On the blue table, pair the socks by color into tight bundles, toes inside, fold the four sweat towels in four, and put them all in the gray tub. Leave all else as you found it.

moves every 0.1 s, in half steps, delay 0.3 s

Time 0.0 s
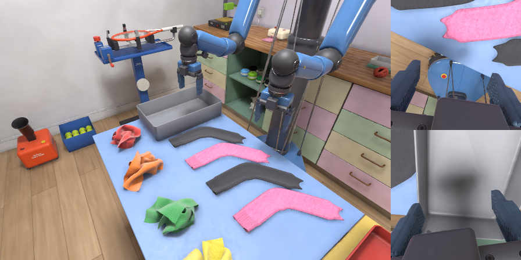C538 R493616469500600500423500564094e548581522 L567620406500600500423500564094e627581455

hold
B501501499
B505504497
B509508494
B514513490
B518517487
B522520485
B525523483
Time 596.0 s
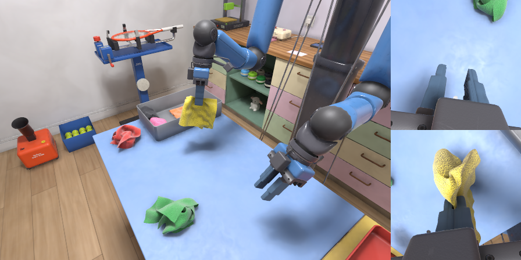C538 R500601417488598482512520597004e561582473 L541621334448585487476500597028e632584392

R463496547494532500500
R461496549494534500500
R460498553494536497500
R459498555494534497500
R457496556494534497500
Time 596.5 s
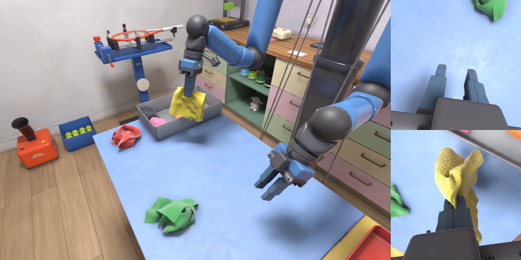C538 R490599430481596480542526587004e560583477 L541621334448585487476500597028e632584392

R457496556494532497500
R460498553496530499500
R463498550496526499500
R465498545496520501500
R468502542497516503500
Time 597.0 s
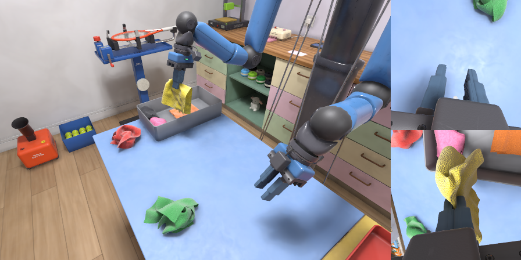C538 R478598445478596481568529567004e556582479 L541621334448585487476500597028e632584392

R471514539497510503500
R472526537497504503500
R475538534499502504500
R477548530497502506500
R485548522497504506500
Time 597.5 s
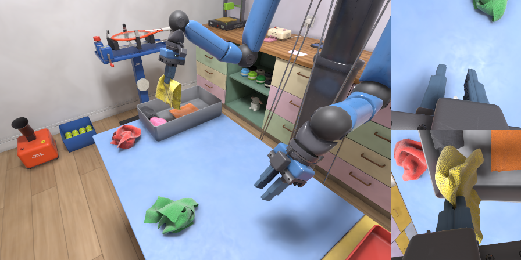C538 R468602458474594481577533555004e554582482 L541621334448585487476500597028e632584392

R493544513496504507500
R497540506492502511500
R500538503490500516500
R501536501488500519500
R501532499486500520500
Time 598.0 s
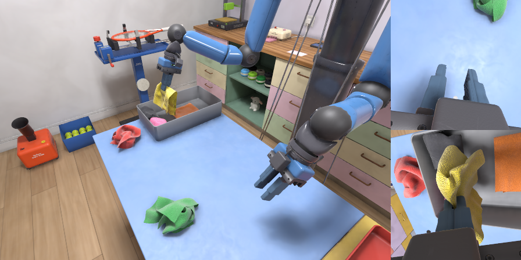C538 R464614463467591477576540551004e560583484 L541621334448585487476500597028e632584392

R500526500489500517500
R501522501492500514500
R501512501495500509500
R500502500
hold
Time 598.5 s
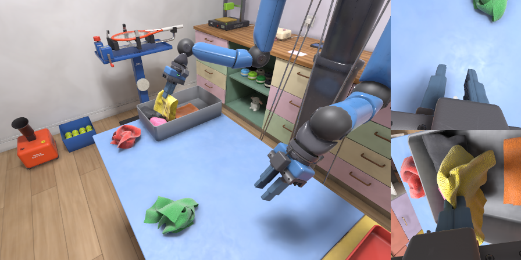C538 R464623463453582468568557546004e571584485 L541621334448585487476500597028e632584392

hold
hold
hold
hold
hold
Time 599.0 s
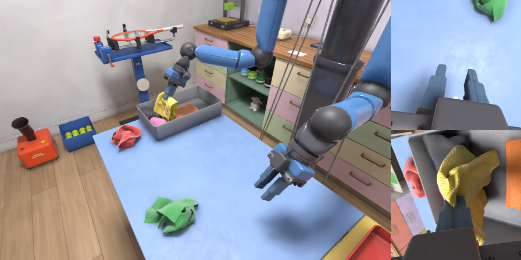C538 R464623463452581467567558546004e572584485 L541621334448585487476500597028e632584392

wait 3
R500504500496502507500
R500510500492502514500
R503512500489500517500
R501512499488500519500
R501516501490500513500
